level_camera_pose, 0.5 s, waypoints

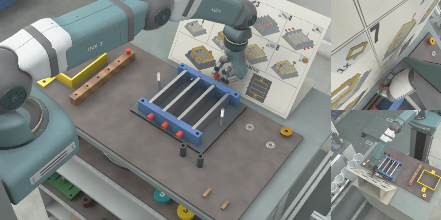R 155 1035 1070, -57 77 28, 59 62 -51, 2, tips 15 34 124, 16 57 125, 7 45 64. Base. Camera 1079, 0 74 67, 100 0 0
R539759518443577528559562449002t500500500i500500500m500500500 B500500500

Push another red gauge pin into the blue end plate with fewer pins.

R536759515442577528559562449000t502515495i503485494
